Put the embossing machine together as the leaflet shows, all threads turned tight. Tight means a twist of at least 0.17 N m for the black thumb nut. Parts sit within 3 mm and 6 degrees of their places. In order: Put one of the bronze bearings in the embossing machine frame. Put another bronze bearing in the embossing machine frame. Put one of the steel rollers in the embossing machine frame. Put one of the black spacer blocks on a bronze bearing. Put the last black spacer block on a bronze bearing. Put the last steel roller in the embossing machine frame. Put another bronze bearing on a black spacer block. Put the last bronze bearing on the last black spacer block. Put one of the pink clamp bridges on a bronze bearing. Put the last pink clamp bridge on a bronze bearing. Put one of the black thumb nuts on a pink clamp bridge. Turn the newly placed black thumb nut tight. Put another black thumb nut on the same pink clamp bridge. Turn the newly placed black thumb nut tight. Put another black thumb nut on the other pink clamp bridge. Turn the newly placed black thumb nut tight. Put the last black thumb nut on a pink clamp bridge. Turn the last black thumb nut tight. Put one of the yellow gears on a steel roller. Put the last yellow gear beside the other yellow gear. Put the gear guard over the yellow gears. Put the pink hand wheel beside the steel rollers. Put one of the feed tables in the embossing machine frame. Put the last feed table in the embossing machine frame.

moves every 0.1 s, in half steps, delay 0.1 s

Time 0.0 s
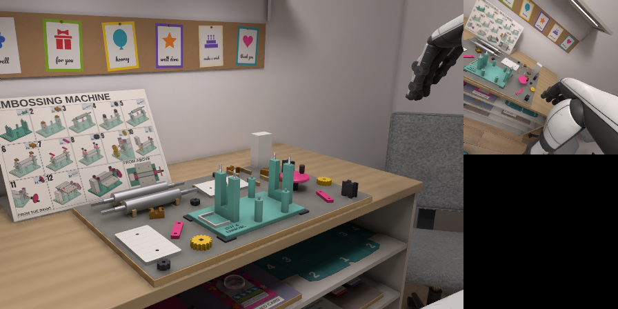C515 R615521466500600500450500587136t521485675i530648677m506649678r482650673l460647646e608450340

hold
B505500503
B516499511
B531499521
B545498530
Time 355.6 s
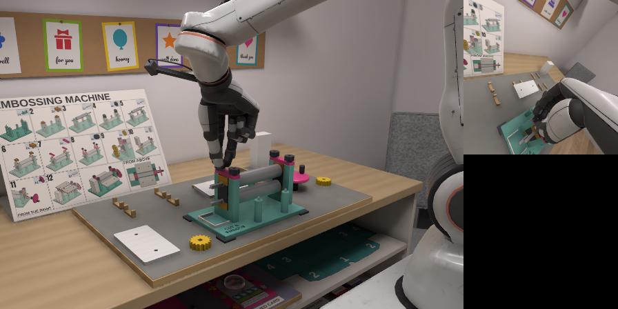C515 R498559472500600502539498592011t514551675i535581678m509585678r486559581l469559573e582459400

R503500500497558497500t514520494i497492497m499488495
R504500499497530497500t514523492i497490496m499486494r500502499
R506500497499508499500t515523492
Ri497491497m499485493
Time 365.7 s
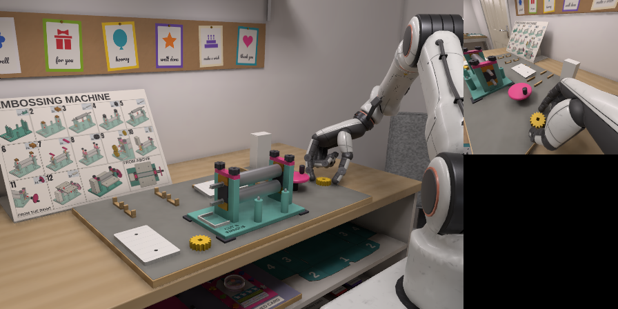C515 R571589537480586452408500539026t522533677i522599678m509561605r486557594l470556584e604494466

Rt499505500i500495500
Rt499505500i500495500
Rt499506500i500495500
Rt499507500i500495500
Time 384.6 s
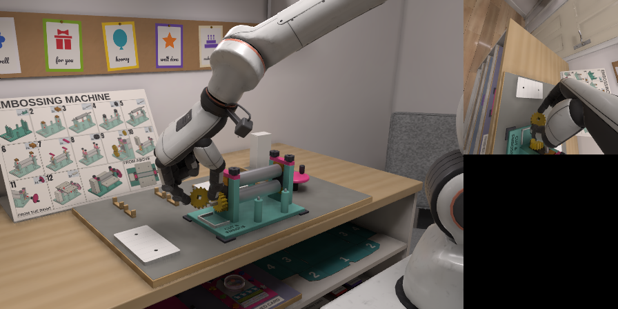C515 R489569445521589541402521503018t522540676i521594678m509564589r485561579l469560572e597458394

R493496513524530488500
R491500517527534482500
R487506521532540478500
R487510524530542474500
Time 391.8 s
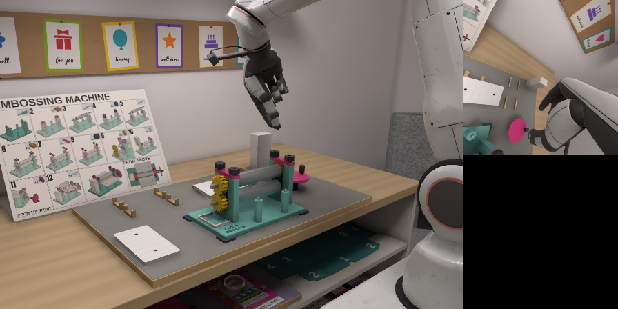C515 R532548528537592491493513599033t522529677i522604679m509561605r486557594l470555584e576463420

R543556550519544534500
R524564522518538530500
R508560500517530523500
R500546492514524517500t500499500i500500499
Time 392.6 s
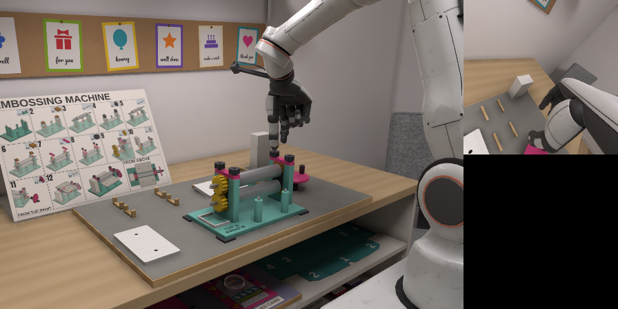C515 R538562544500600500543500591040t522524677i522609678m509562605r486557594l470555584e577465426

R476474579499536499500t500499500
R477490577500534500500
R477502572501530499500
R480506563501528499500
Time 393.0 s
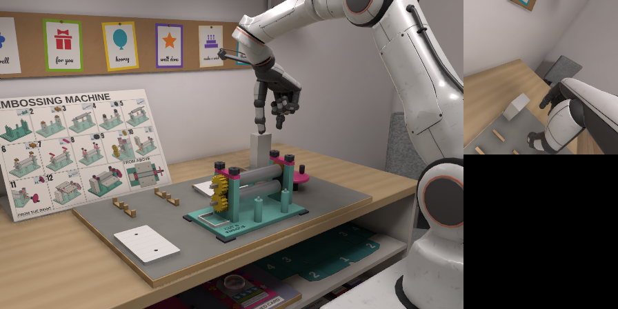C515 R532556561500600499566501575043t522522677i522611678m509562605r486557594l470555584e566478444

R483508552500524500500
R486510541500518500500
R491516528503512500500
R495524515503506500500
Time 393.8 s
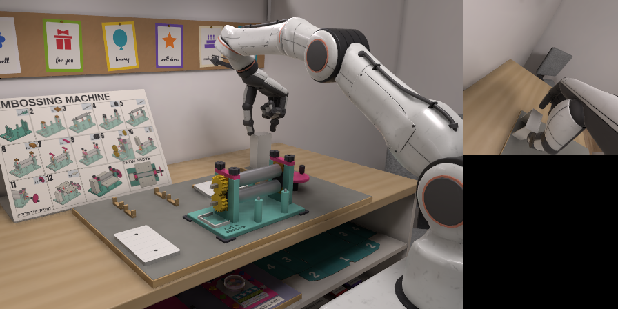C515 R528562575501600500581500559043t522522677i522611678m509562605r486557594l470555584e556502462

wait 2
R500498497
hold
R502498496
hold
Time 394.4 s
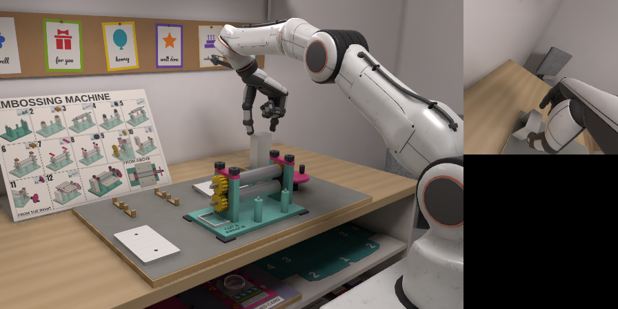C515 R527562575501600500581500559043t522522677i522611678m509562605r486557594l470555584e556502462

hold
hold
R499510499500498500500
R499522499
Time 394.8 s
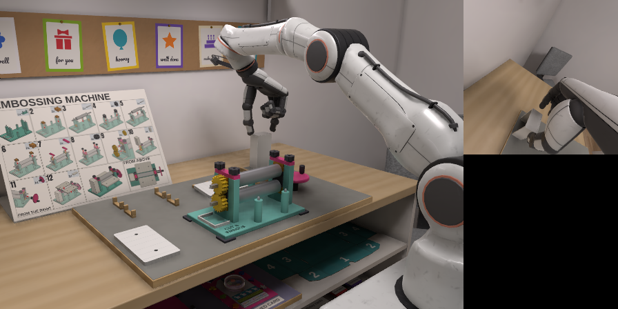C515 R528562575501600500581499559043t522522677i522611678m509562605r486557594l470555584e556501462

R499526499
R501518499501500501500
R501508499
hold
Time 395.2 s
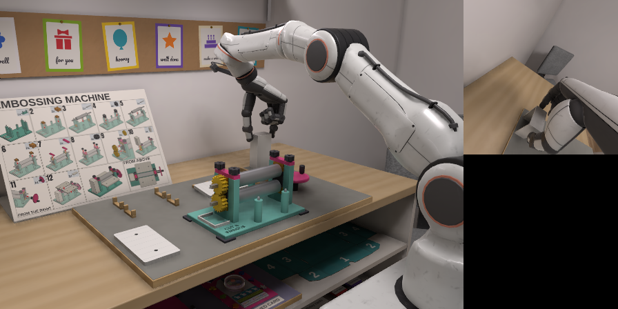C515 R527567575500600500580500560043t522522677i522611678m509562605r486557594l470555584e556501462

hold
Rt500504500i500497500
Rt500506500i500495500
Ri500495500
Rt500505500i500494500
Rt500504500i500494500
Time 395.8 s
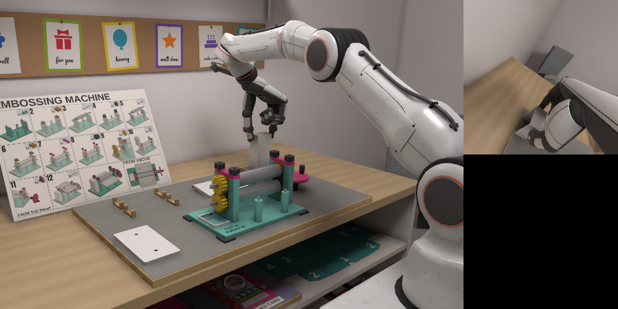C515 R527567575500600500580500560036t522527677i522607678m509562605r486557594l470555584e556501461

Rt500504500i500494500
Rt499500500i500498500
Rt500505499i500494499m500500499r500500499l500500499
Rt501510498i501490498m500500496r500500496l500501497
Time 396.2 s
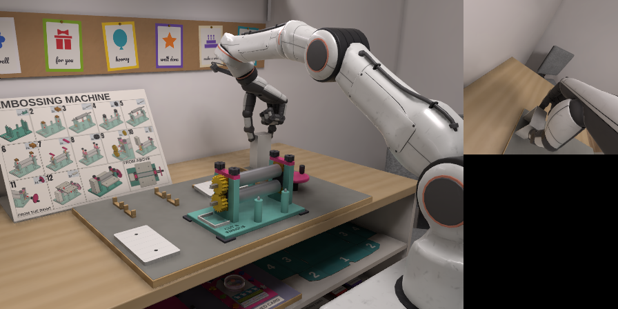C515 R527567575500600500580500560032t521529677i522603679m509561605r486557594l470555584e556501461

Rt502513497i501487497m500500495l501501496
Rt501512498m500500495r500500496l501501496
Rt501513498i501487498m500500495r500500496l501501496
Rm500500496r500500496
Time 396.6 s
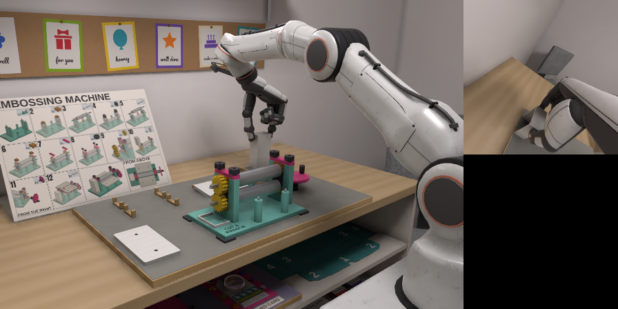C515 R527567575500600500580500560031t522530676i522602678m509562600r486557590l470556580e556501461

Rm500500496r500501496l500501497
Rm500500496r500501496l500501497
R501496499m500500496r500501496l500501497
R501484499m501500496r499501496l500501497
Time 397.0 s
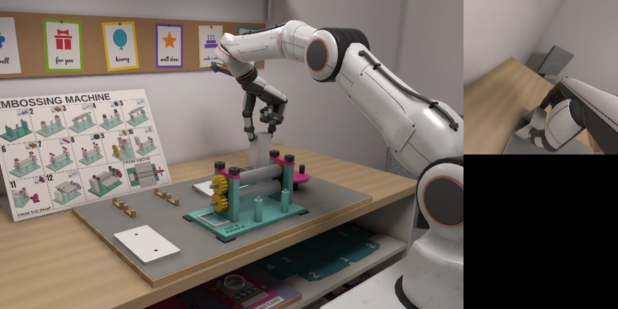C515 R527567575500600500580500560031t522530676i522602678m509562595r486557585l470558576e556501461

R501472499m500501497l500501497
R501476499
Rm500502498r500502498l500501499
hold
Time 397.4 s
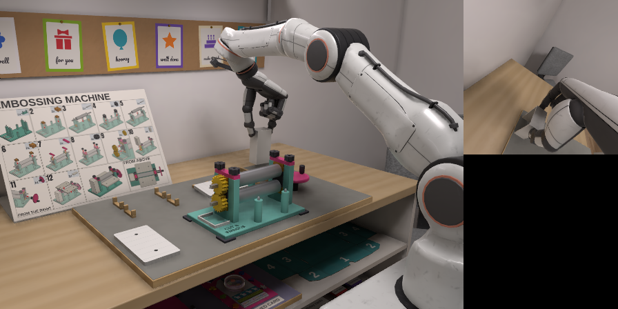C515 R527563575500600500580500560031t522530676i522602678m509562590r486558581l469559573e556501462

hold
Rr499502499
hold
hold
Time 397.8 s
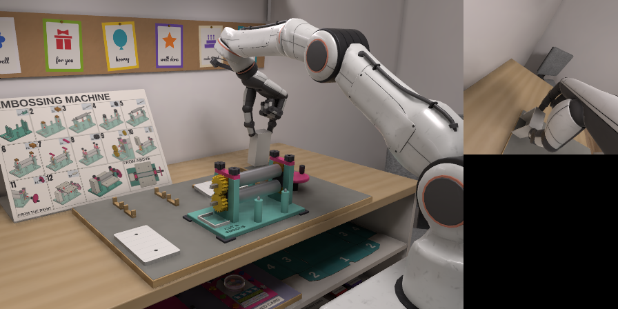C515 R527563575500600500580500560032t522530676i522602678m509564589r486560579l469560572e556501462

Re499490501
Re499480501
Re499474501
Re499472501
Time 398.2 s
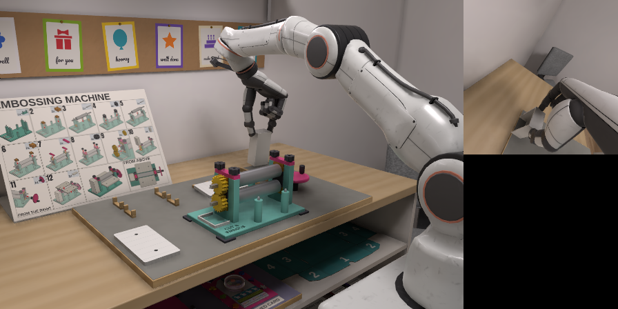C515 R527563575500600500580500560032t522530676i522602678m509564589r485561579l469560572e556499462

R501500499e499468501
Re498468504
Re498468504
Re498468504
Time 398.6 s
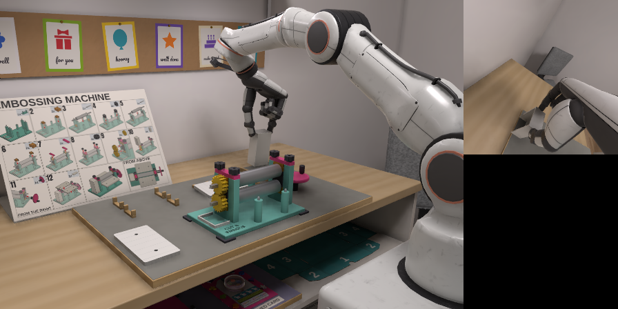C515 R527563575500600500580500560032t522530676i522602678m509564589r485561579l469560572e556492462

Re498468504
Re498472504
R500496497e497478503
Re497484503
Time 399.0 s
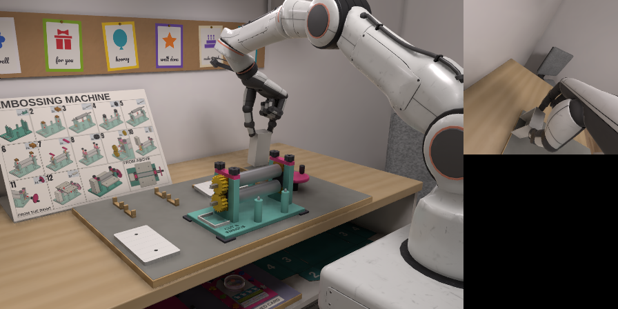C515 R527564575500600500580500560032t522530676i522602678m509564589r485561579l469560572e556485463

Re499488501
hold
hold
hold
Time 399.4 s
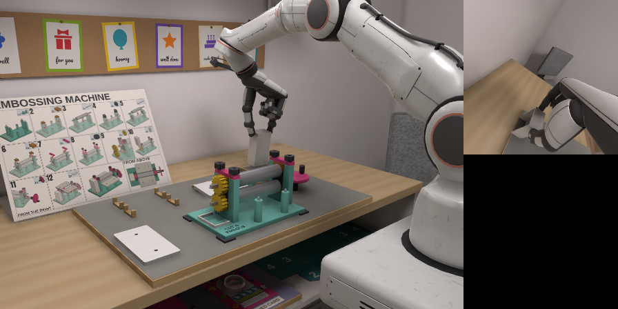C515 R527563575500600500580500560032t522530676i522602678m509564589r485561579l469560572e555482463

hold
R502470496
R500440494
R497412486
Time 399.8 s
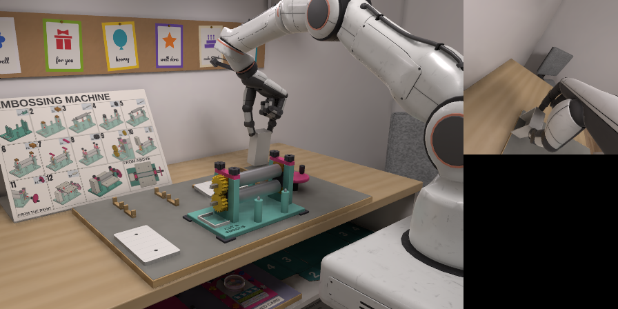C515 R527562575500600500580500560032t522530676i522602678m509564589r485561579l469560572e556481462

R495400474
R487394454
R480402436
R472418416
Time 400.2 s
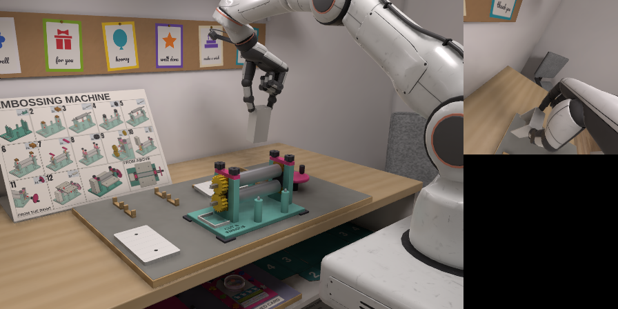C515 R525541570500600501580500560032t522530676i522602678m509564589r485561579l469560572e557473457

R468438400
R465460389
R464478385
R463490380497506500500
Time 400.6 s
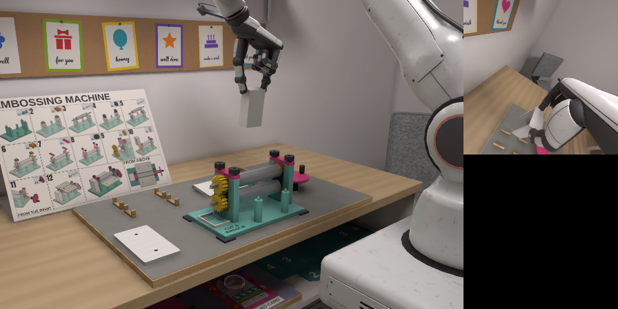C515 R518527550500600501580499560032t522530676i522602678m509564589r485561579l469560572e558459442

R463496380497514500500
R461500382496530498500
R461500382496546498500
R460502380496552498500
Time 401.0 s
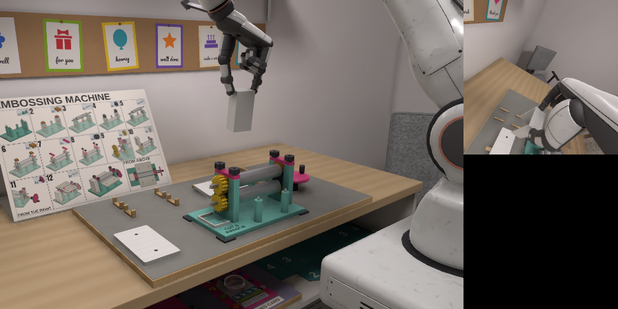C515 R510525524500600502587499550032t522530676i522602678m509564589r485561579l469560572e558452430

R461502379494552500500
R464502382494550500500
R464502382494552500500
R461506382496552498500
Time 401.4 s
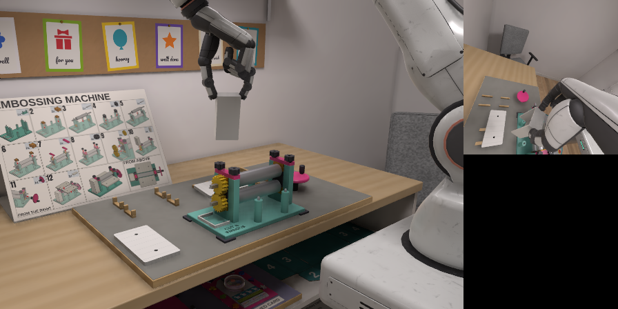C515 R501525498500600502599500513032t522530676i522602678m509564589r485561579l469560572e553453426

R463512383497552500500
R464520385496552501500
R470528393494548500500
R474540409494544500500t499513498i501487497
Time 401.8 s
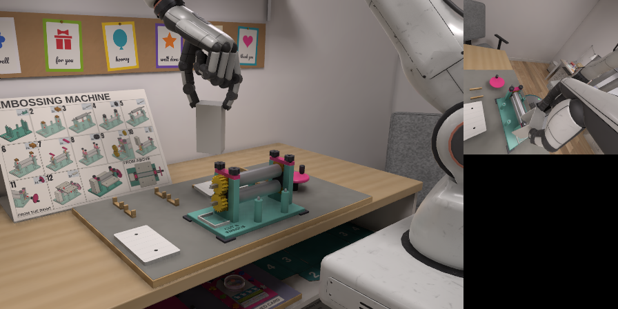C515 R492527473500600502597501475032t522530676i522602678m509564589r485561579l469560572e548454423

R480550430496538501500
R490564455496536501500
R496578473497538503500
R500590489497540503500
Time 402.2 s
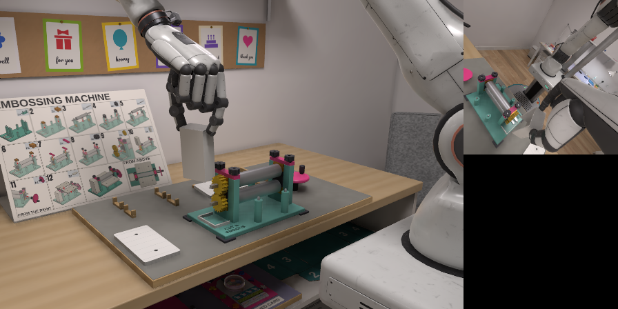C515 R487538457501600502585500447032t520530676i521602678m509564589r485561579l469560572e546455422

R504590499497538503500
R513570507497530503500
R521544513498518504500t502513498
R517516509498508504500
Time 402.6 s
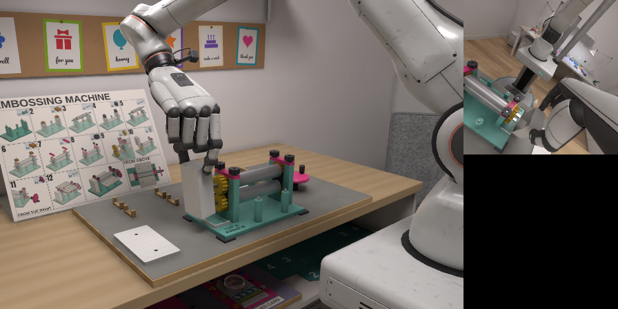C515 R487557456502600501567499426032t520530676i521602678m509564589r485561579l469560572e544458426

hold
R503500500
R503500500
hold
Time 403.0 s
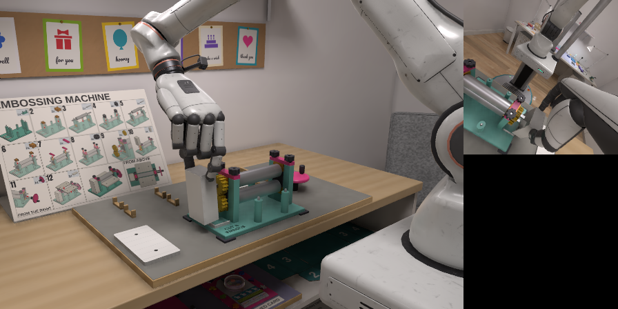C515 R489559457500600500565500424032t521530677i521601678m509564589r485561579l469560572e545458427

hold
hold
R504496502
hold
hold
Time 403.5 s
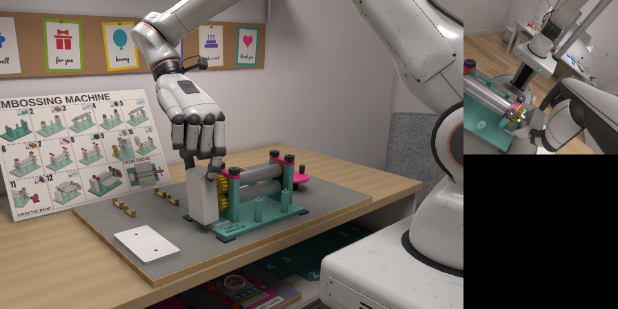C515 R489559457500600500565500424032t521530677i521601678m509564589r485561579l469560572e545458427

hold
R506500500500500503500
R508500500498502507500
R511500500498502510500
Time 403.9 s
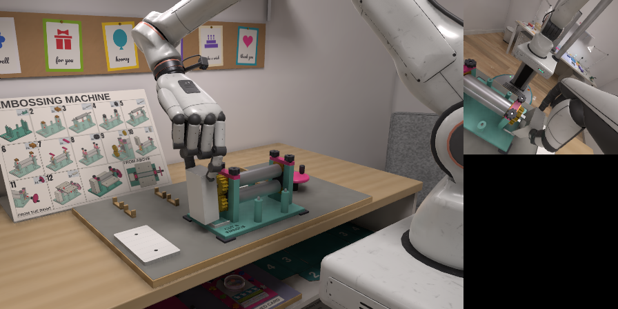C515 R489559457499600500565500424032t521530677i521601678m509564589r485561579l469560572e546458427

R513500502498500510500
R511500503
R510498504
R511498506
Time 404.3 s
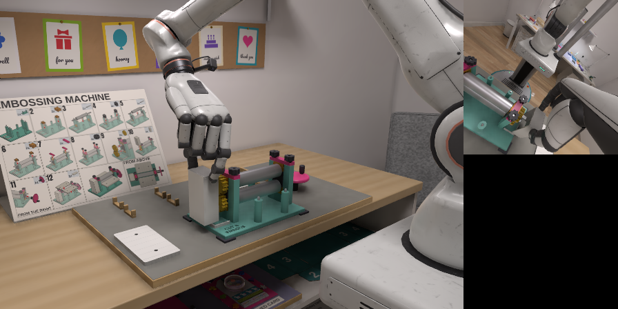C515 R491560458493600499564503423032t521530677i521601678m509564589r485561579l469560572e549455427

R511498506
R511498506
R511498506
R511500506
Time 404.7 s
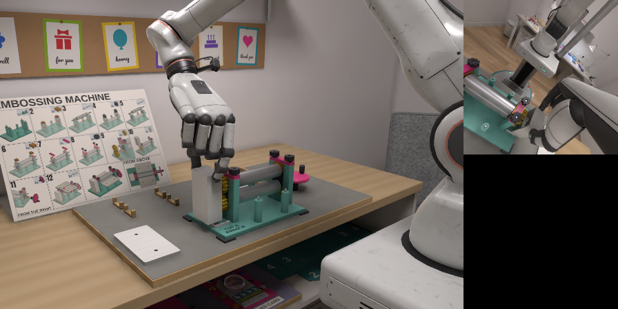C515 R493560459493600499564503423032t521530677i521601678m509564589r485561579l469560572e550455427

R511500506
R513498507
R511498506
R511500506
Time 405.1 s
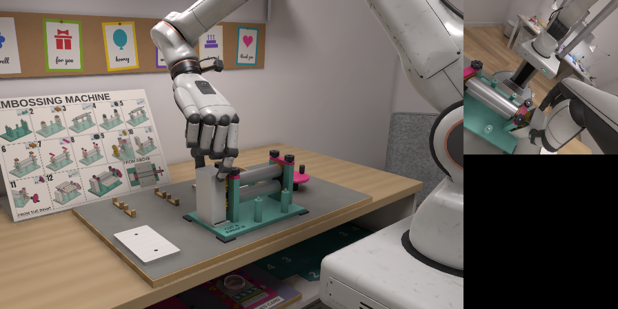C515 R495560461493600499564503423032t521530677i521601678m509564589r485561579l469560572e551454427

R511502506
R508504506
R506506503
R504510502
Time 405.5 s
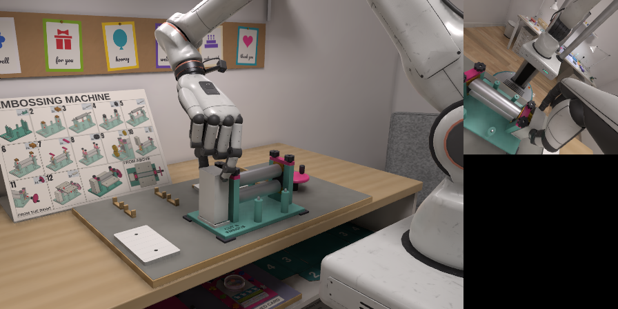C515 R496560462493600499564503423032t521529677i521601678m509564589r485561579l469560572e552454428

R503498497
R503494497
R501498499
hold
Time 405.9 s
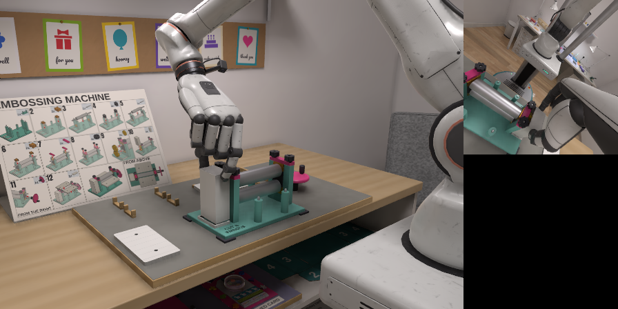C515 R496560462493600499564503423032t521529677i521601678m509564589r485561579l469560572e552454428

hold
hold
R504492499
R504488499
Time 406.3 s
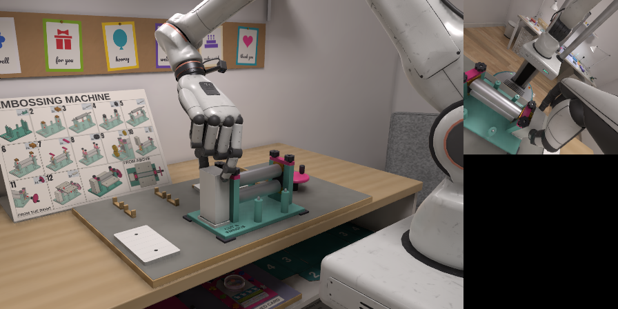C515 R496561462494600499564503423032t521529677i521601678m509564589r485561579l469560572e551454428

hold
hold
hold
R503498500
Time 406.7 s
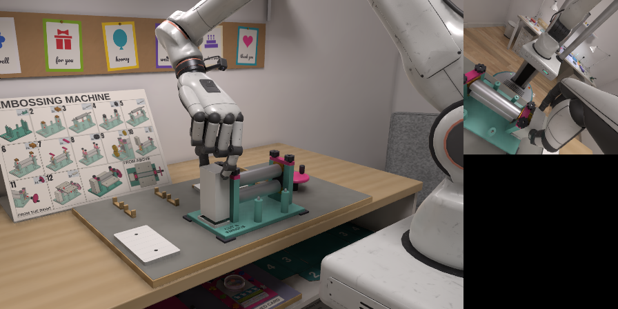C515 R497559462493600499564503423032t521529677i521601678m509564589r485561579l469560572e552454428

R503498500499500501500
R504502499496502501500
R503506497494502503500
R501508499496502504500
R504508499
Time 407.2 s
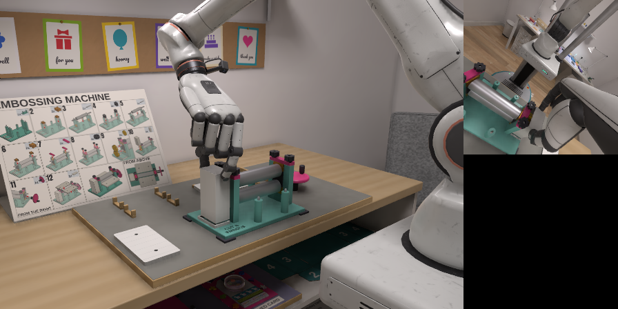C515 R497560462492600496563502423032t521529677i521601678m509564589r485561579l469560572e552455429

R504508499
R501498499
R501496499
hold
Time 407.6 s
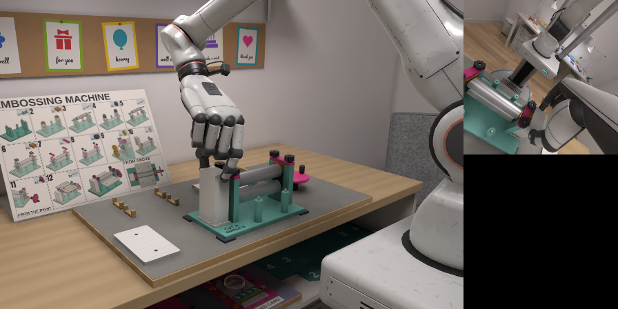C515 R496561462491600495563502422032t521529677i521601677m509564589r485561579l469560572e552455429

hold
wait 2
R504494499
R504490499
hold
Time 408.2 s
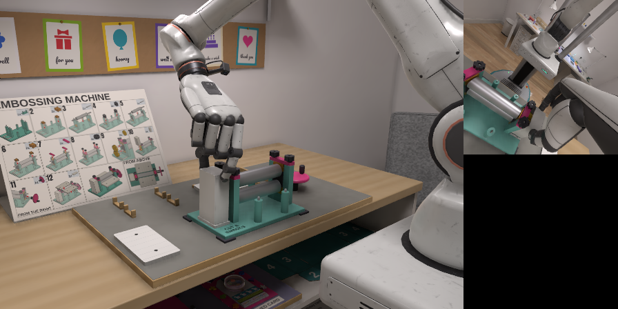C515 R497560462491600495563502422032t521529677i521601678m509564589r485561579l469560572e552454429

R503496500
hold
hold
hold
R503500497
